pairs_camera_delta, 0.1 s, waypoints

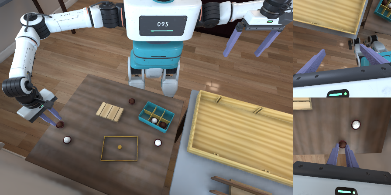R -428 107 719, -2 55 84, -48 73 -49, 24. L 403 -189 645, -3 55 84, -100 2 -4, 128. Base. Camera 735, 2 -55 -84

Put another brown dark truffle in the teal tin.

R: position x=-2 y=+5 z=+6 rotation rx=-0.8 ry=-0.6 rz=+0.4 | L: position x=+0 y=+0 z=+0 | base forward=-1 left=+0 turn_left=+0.0
